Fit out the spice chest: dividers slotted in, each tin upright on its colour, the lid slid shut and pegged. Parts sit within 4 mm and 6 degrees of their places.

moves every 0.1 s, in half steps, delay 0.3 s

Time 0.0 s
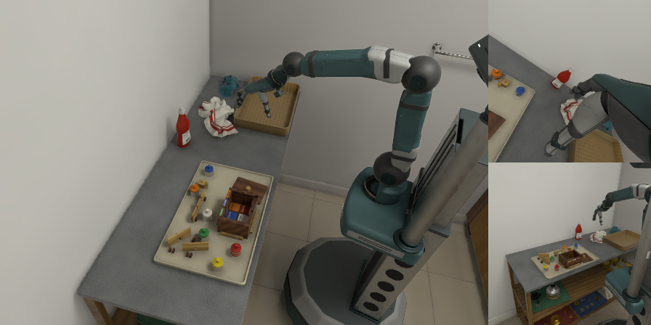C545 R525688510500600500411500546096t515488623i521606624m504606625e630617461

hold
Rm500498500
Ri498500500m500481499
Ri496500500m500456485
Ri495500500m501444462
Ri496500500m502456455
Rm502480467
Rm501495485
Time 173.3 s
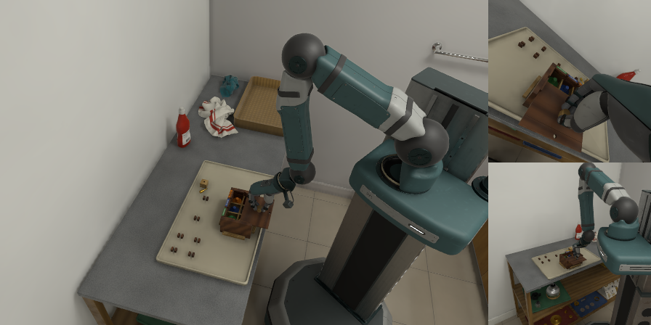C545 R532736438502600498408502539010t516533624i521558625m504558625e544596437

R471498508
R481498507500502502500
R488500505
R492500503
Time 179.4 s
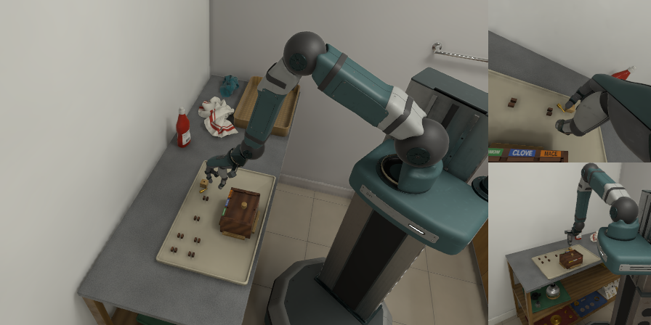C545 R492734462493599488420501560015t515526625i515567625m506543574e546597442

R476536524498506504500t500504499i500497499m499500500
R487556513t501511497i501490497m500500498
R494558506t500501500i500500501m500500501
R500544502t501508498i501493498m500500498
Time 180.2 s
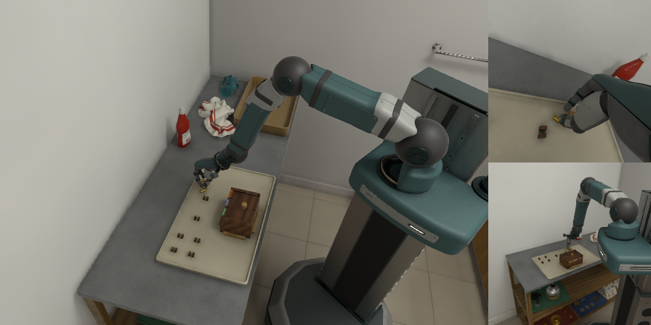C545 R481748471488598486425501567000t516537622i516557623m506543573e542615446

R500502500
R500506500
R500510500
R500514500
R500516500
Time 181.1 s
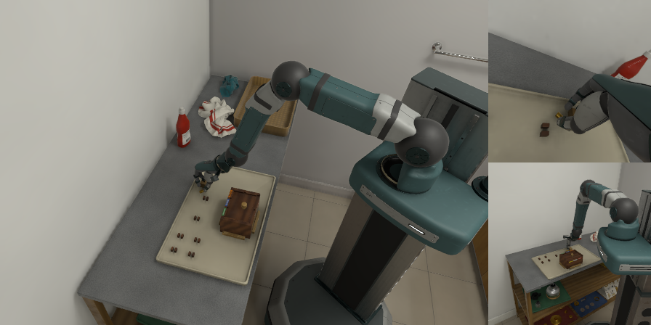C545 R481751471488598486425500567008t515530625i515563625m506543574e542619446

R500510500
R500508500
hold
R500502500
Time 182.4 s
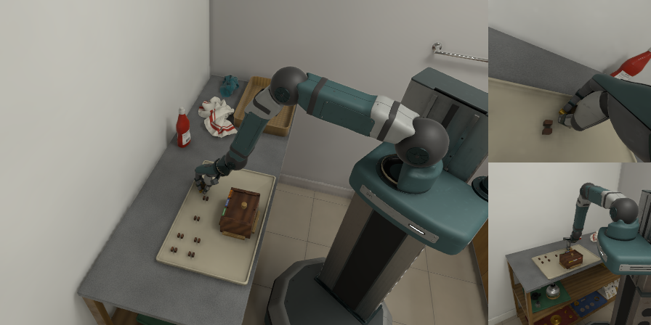C545 R481755471488598486425500567001t515535625i516559625m506543574e541622447

Rt501509496i501492496m500500497
Rt501511496i502490497
Rm500500497
R500500500m500500497
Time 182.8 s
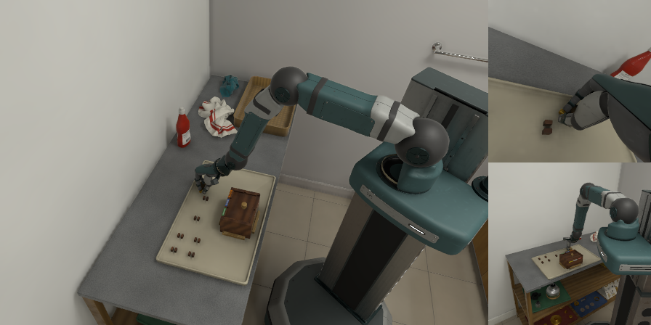C545 R481755471488598486425500567000t515536625i516558625m506543574e541622447

Rm500500497
Rm500500497
hold
R500498500m500500497
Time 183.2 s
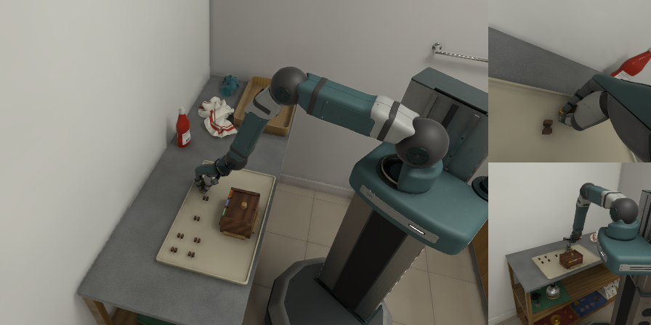C545 R481755471488598486425500567000t515537624i517557625m506544570e541622447

R500490500
R500480500
R500468500m500500497
R500462500
R504470502500502500500
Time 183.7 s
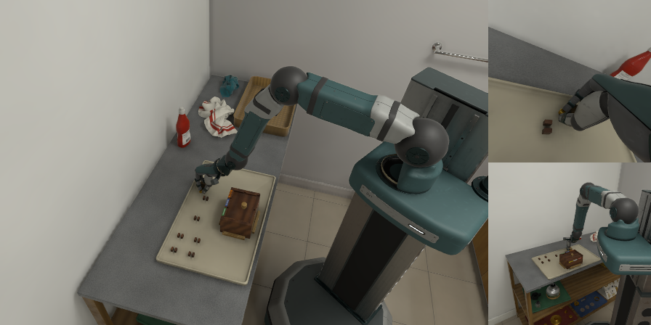C545 R481754471488598486425500567000t515537624i517557625m506544566e541622447

R514480507m500501498
R537490517500506500500
R562498527500512500500
R589500541500518500500
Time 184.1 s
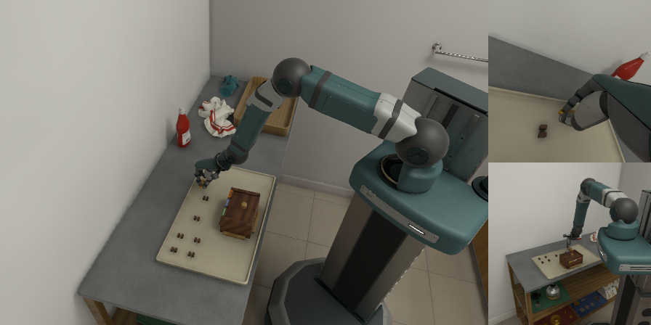C545 R482748472488598486426500567000t515537624i517557625m506544564e542615446

R609500548500520500500
R615500550500522500500
R607502548500522500500
R583506538500518500500t503510497
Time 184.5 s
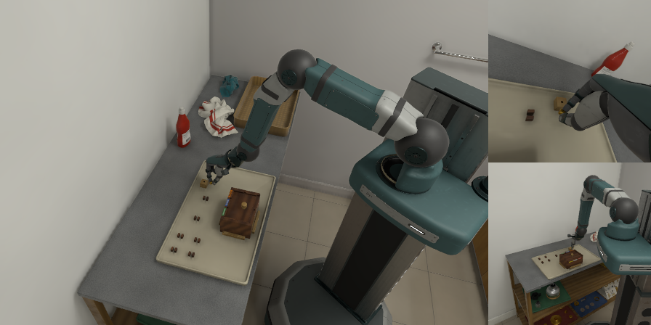C545 R494746477486598487431500572000t515537624i517557625m506545562e546611451

R558514526500512498500
R533526516500506498500
R513534509
R504526502
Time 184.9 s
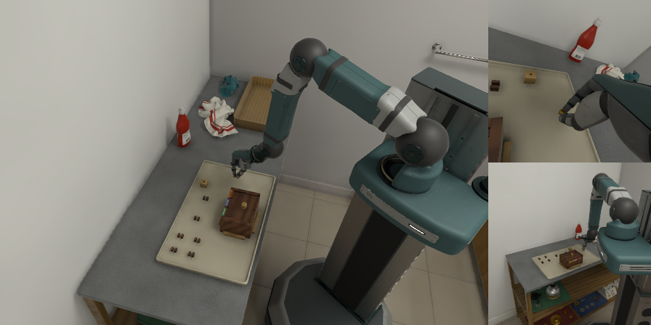C545 R515747486484598489443500582000t515537624i517557625m506545562e554609461

hold
hold
hold
R500502500t502508498i501492497
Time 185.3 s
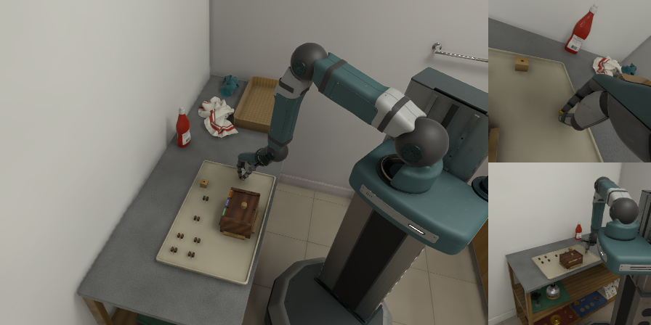C545 R519753488484598490445500584000t516537624i517557625m506545562e555614464

R498504500t501507498i500493497
R500508500t501506498i500494498
R500510500i500495498m500500501
R500508500t502506498
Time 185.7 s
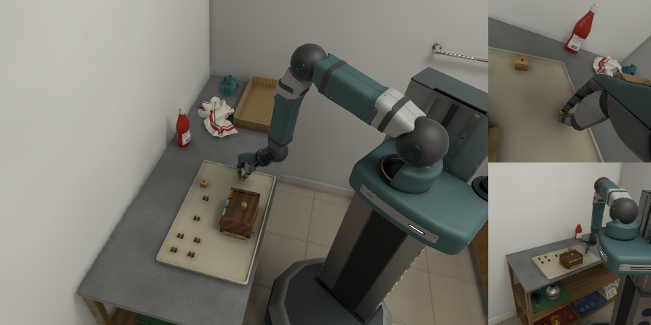C545 R519753488484598490445500584000t516537624i517557625m506545562e555614464

R498506500m500500502
R498502500504492494500t501505499
R498500500509482489500i501495499
R496500498513472485500m500500501
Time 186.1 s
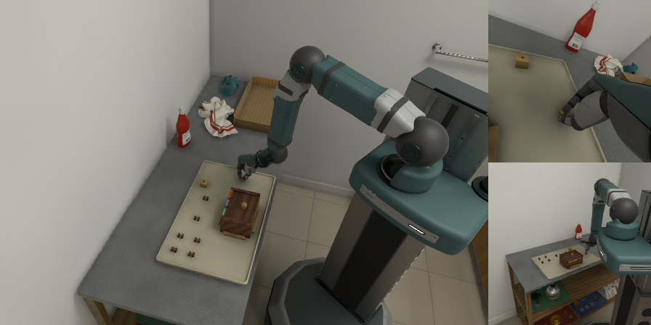C545 R519755488484598490445500584000t516537624i516557625m507545563e554616464

R494500498517464481500
R496500496522458480500m500499501
R496500494526452478500
R497502492530450478500
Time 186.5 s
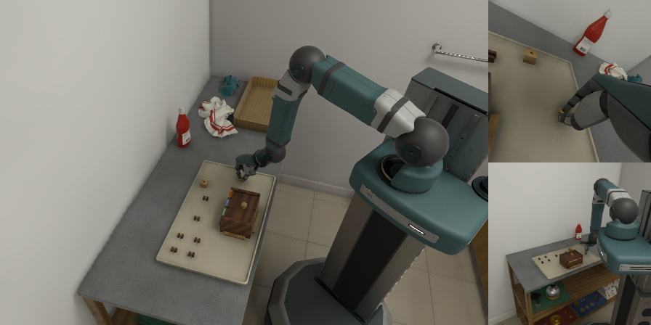C545 R518755488494600495433499574000t516537624i516558625m507545565e554616463

R497502492534448480500t500503499i500496499m500500501
R499504492535450485500m500500502
R501504492537452487500
R503504490539456489500
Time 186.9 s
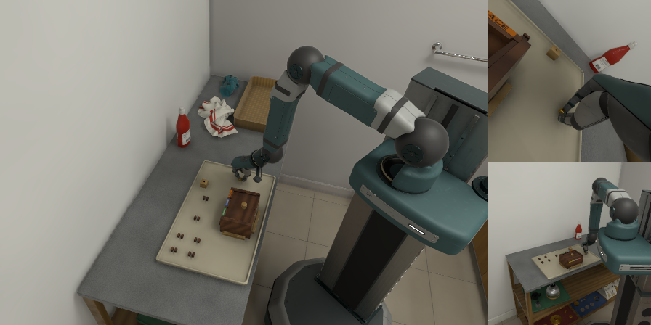C545 R518755488507599515412499547000t516537624i516558626m507544565e553615461

R503506490539460493500i501495498
R505506492536466497500t499504499
R504506494534472498500
R504506494532476500500m500500499
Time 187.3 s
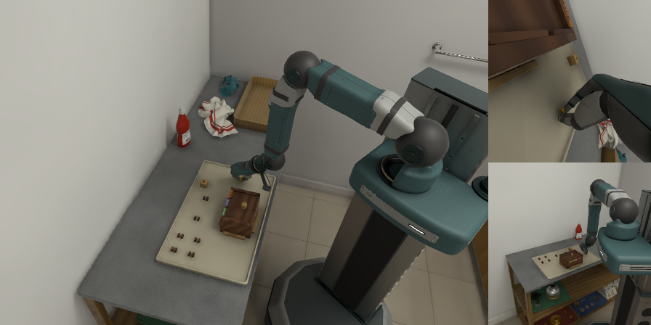C545 R518755488506590544401500514000t516537624i516558626m507544567e550617460

R502506494528480502500
R502506496524486502500
R504504498518490501500
R502504498510494501500
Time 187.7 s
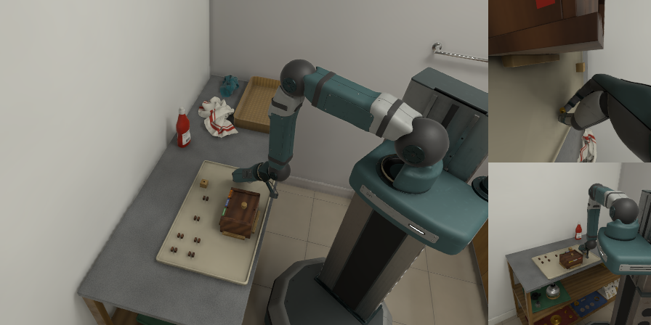C545 R518755487496576565400500494000t516537624i516558625m507544567e549623458

hold
R502502500
hold
Rt501506498i501493498
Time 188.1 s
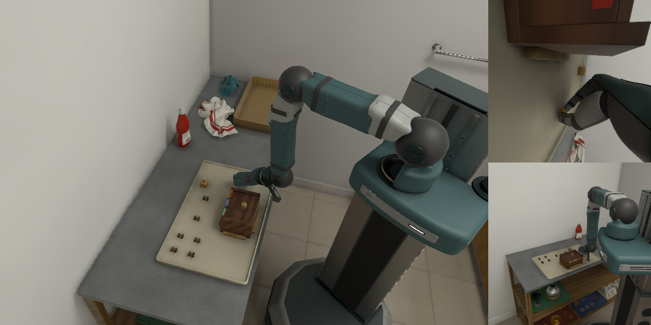C545 R518755487491569572401500487000t515537624i516558625m507544566e548628458

Rt502510497i502489497m500500499
Rt502511497i502488496m500501498
Rm500501497
R500500500
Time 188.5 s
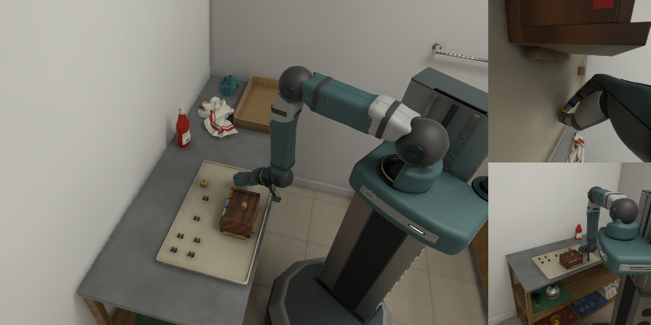C545 R518755487491569572401500487000t515537624i516558625m507544566e548628458

R500496500
R502490500m500500499
R502478500t500507497i501492497
R500466500t500504499i500496499
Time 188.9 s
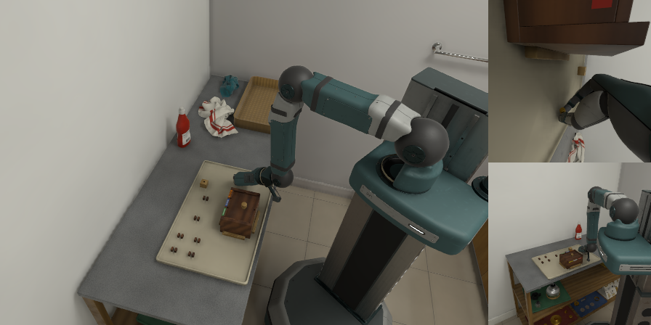C545 R518755487491569572401500487000t516537624i516557625m507545564e548628458

R498452500m500499501
R500442500m500499502
R502424500500502502500t501505498i501495498
R502414498498504504500
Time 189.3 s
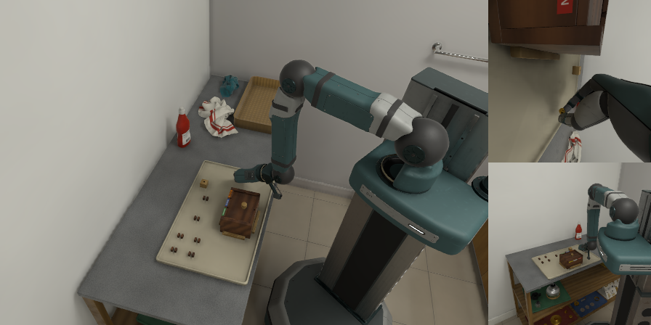C545 R518750487491569572401500488000t515536625i516557625m507545563e548623458

R503424488489510511500t501506498m500500501
R506444476479516518500t501507498i501494498
R511468463466526530500t501508498i501493498m500501499
R516486451455534541500t501507498i501494498
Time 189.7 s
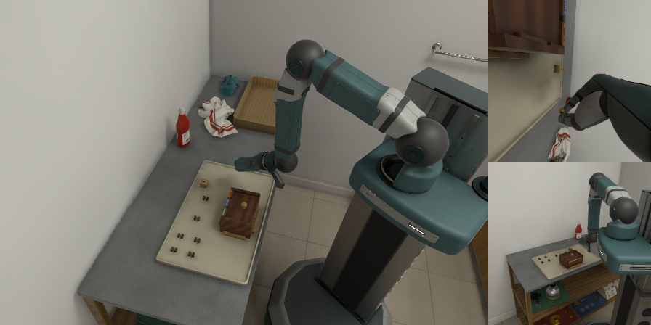C545 R519733486491570571401497489000t515536624i516557625m507544565e550608456

R520496443447540546500t501505499i501495499
R520498439442540548500t501506498i501494498
R521500437440540550500t501508498i501492498
R521502437440538552500t501509497i501491497m500500499
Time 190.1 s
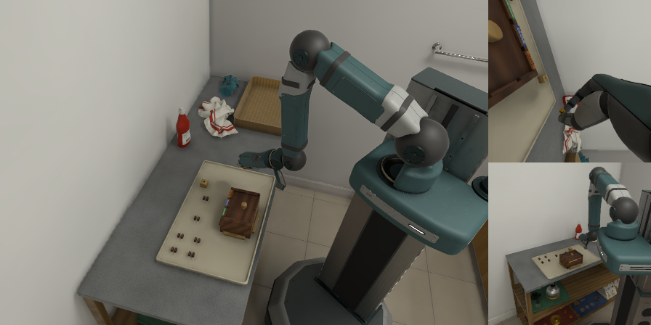C545 R521728477485584552404474514000t516537624i516557625m507545564e551601454

R523502437440536550500t501510497i501490497
R523502435438534550500t501511496i502489496
R523504435436532550500
R523506435434530547500t501512496i502489496
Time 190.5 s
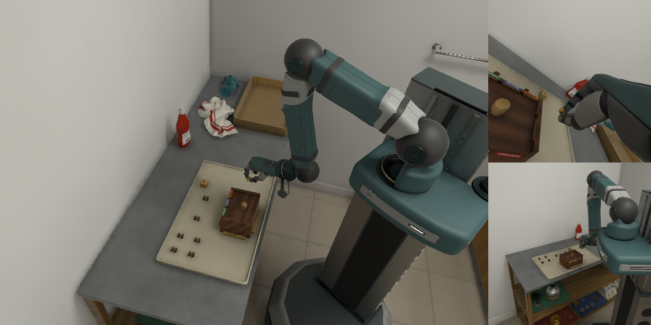C545 R525728462463591521427458554000t516537624i516557625m507545564e548606452

R520508439439526544500
R518508447445522538500
R513510459458514529500
R508510473470510520500t501508498i501492497m500500499
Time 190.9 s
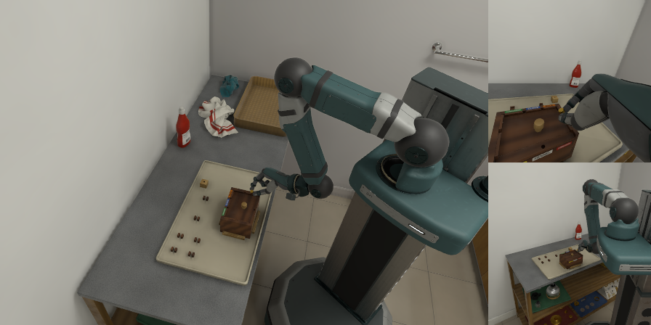C545 R529728448436576493456471585000t515537624i516556625m507545563e544618450

R503514484483504511500t501505499i500495498m499500500
R500516494m500500501
Ri501496499m500499502
Rm500499502
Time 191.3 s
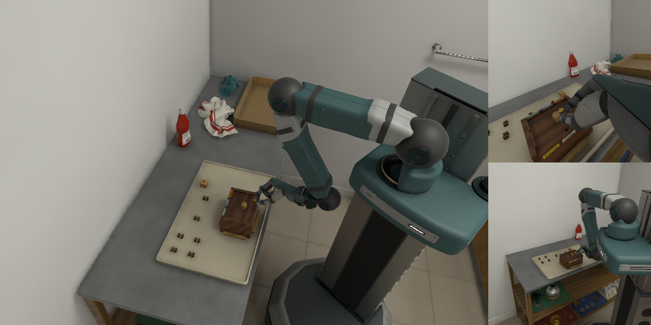C545 R531730440421559481469489594000t515537624i516556625m507545563e540629446

hold
hold
R500502500
R502502500498502502500
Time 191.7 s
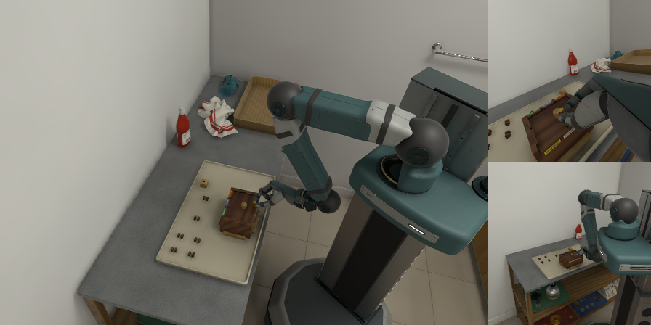C545 R531731439421558480469489594000t515537624i516557626m507544565e540632445

R502504500496504504500
R502506500493504508500
R502508500491506509500
R502508502491506509500
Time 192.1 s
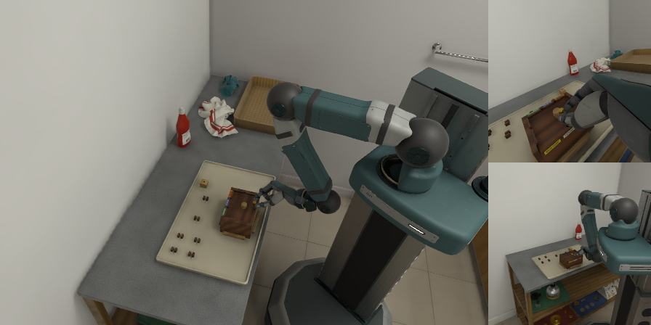C545 R531732439420557480470490595000t515537624i516557626m506544565e540633445

R504508502491504507500
R502504500494504506500
R502504500
R500504500
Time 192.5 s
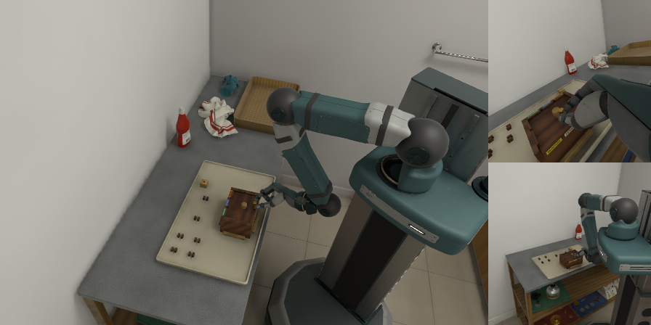C545 R531733440416551480473494596000t515537624i516557626m506544565e540637445

R500506500
R500508500
R500510500
R500510500
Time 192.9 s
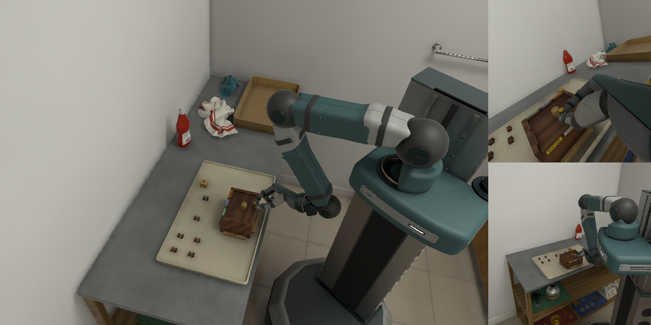C545 R531734440415549480475496597000t515537624i516557626m506544565e541639445

R500510500
R500508500
R500506500
R500504500
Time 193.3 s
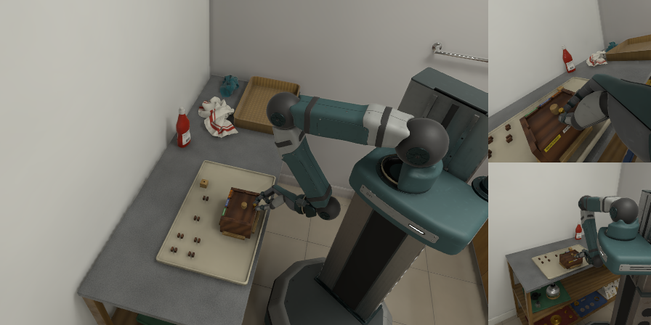C545 R531736440415549480475496597000t515537624i516557626m506544565e541640445

R500504500
R500502500
hold
hold
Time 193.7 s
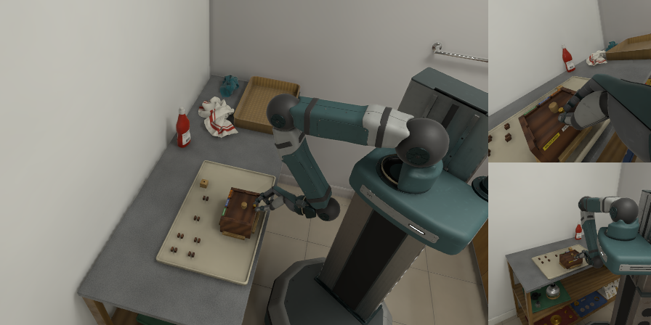C545 R531737440415549480475496597000t516537625i516557626m506544565e541642445

Rt500502499i500497499
Rt500501500i500501500
Rt500498500i500502500
Rt500496500i500504500
Rt500497500
Ri500502500
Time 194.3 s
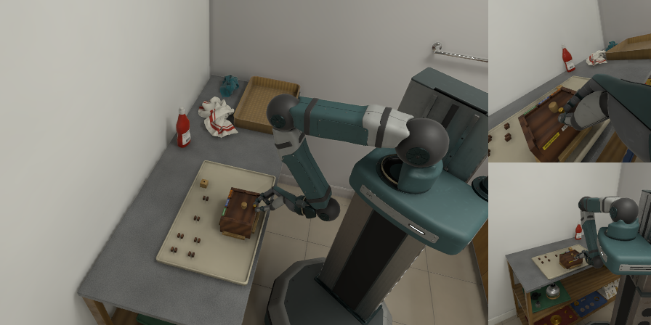C545 R531737440415549480475496597000t516536625i516558626m506544565e541642445

Rt500499500m500500502
Ri499500500m500500504
hold
hold
Rm500500502
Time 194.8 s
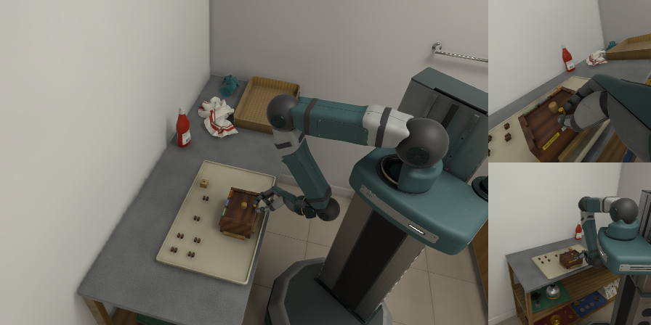C545 R531737440415549480475496597004t516533625i516561626m506544565e541642445

Rt499500500m500500502
Rm500500502
Rm500500502
Rm500500502
R502498500m500500502
R502494500m500500502
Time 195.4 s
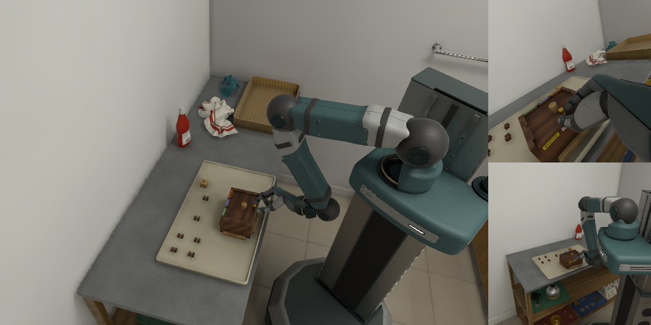C545 R531737440415549480475496597005t515533625i515561626m506544571e541642445

R504486500
R504476500m500500502
R502472500502498496500
R498476500507496490500
R496484500511492481500
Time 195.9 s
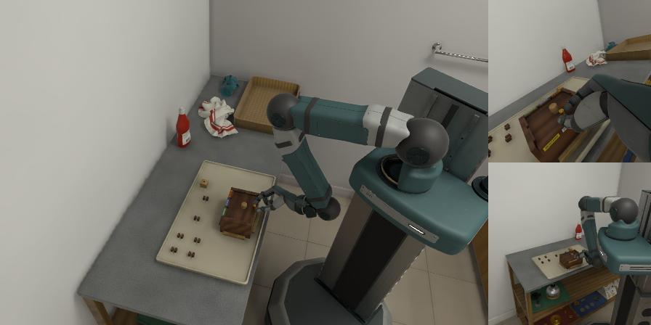C545 R532736440415549480475496597005t515533625i515561626m507544573e541641445

R494490500516488471500
R492492499519482465500
R490494499521478459500
R490494499523474458500
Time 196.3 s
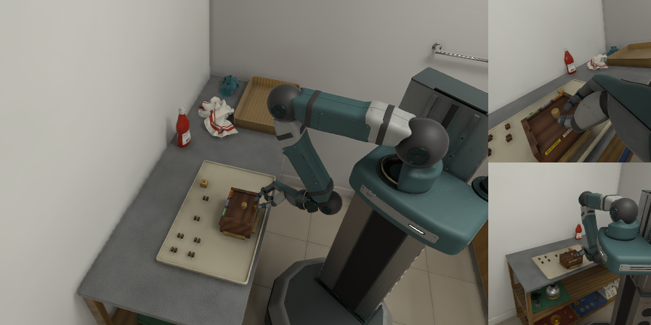C545 R532732440420556480472493596005t515533625i515561626m507544575e540633446

R490494497521470457500
R488494497521468459500
R488494497519466459500
R488496499517466461500
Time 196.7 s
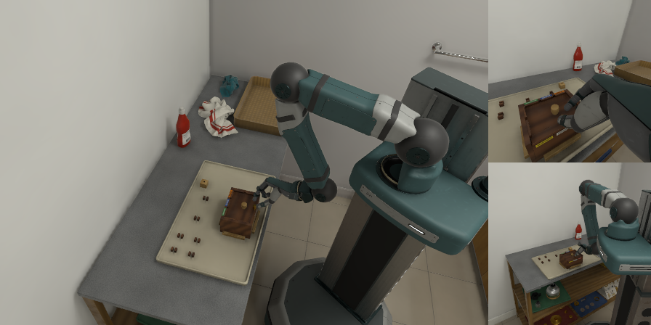C545 R531731440441578480455489589005t515533625i515561626m507544575e541616445

R490496499514470467500
R492498499510476475500
R494498498507482482500
R496498500503490490500
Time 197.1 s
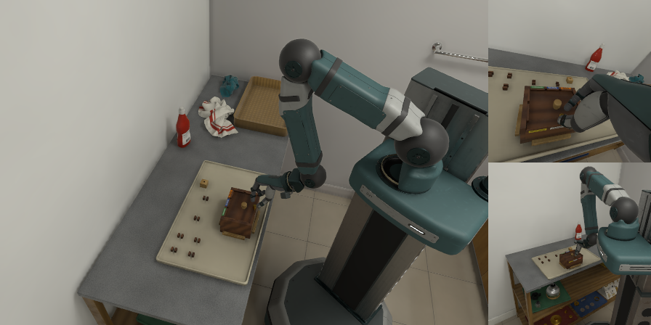C545 R530731440471594482433494574005t515533625i515561626m507544575e544599441

hold
R500500500500500500500
hold
hold
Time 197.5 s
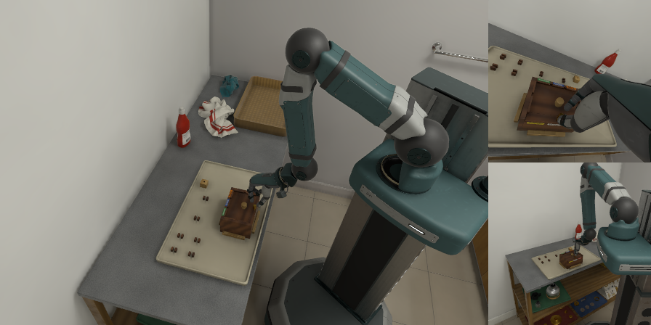C545 R529731439487598484423500564005t515533625i515561626m507544575e546593439

Rt500506500i500494500
R500502500
Ri501494500
R500504500t500505500i501493500
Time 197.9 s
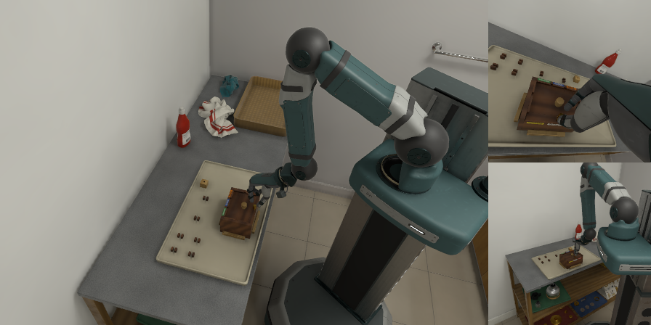C545 R529731439487598484423500564005t515533625i515561626m507544575e546593439

Rt500505500
R500502500t500502499m500500499
R500502500t501507498i501492498m500500498
R498504502i501493498m500500497
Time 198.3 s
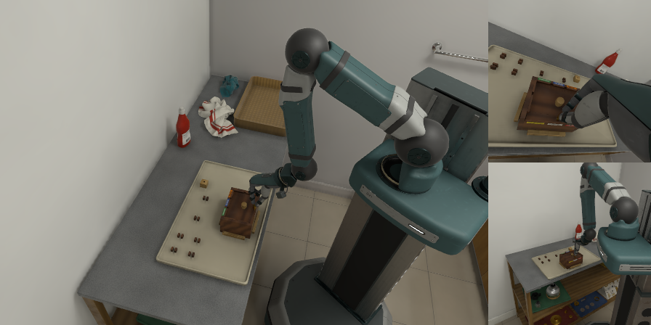C545 R529731440487598484423500564000t515539625i516554626m507544575e546594439

R498506502t501505499i501495499m500500497
R500506500m500500497
R502508500i501495498m500500497
R500510500t501507498i501495498
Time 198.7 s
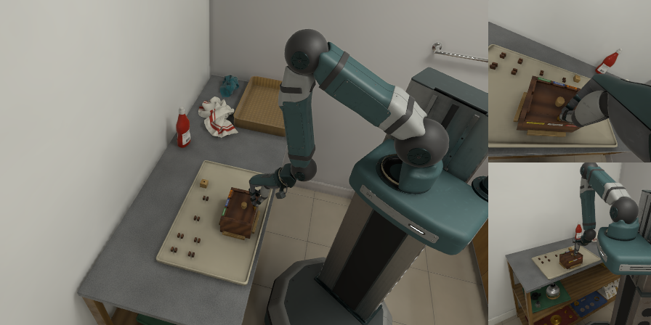C545 R529732440487598484423500564000t515541625i517552626m507544572e546594439

R500514500t500506499i500496499
R500516498t500504499i500501500m500500502
R500514498m500500503
R500512500i500499500m500500504
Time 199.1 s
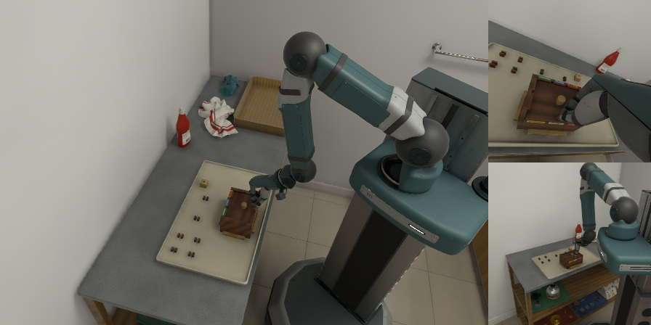C545 R529734440487598484423500564000t515540625i517550625m507544569e545596439

R500512500i500499500
R500512500t500507498i500496499
Rt501514495i502488495m500500497
hold
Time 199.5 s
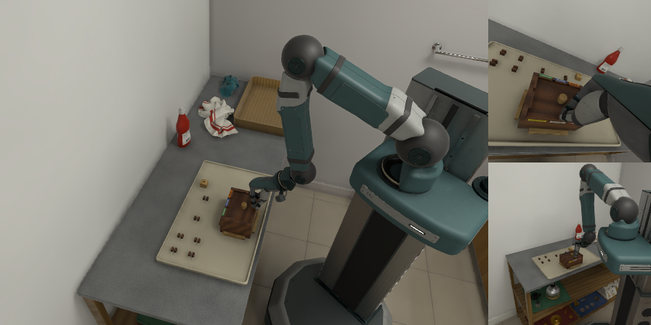C545 R529735439487598484423500564000t515540625i517551626m507544572e544598440

Rt501514495i502487495
R500512500t501514495m500500497
R500510500m500500497
R500496500t501504498i501497498m500500499
R500478500502498498500t500486501i499517502m500500504
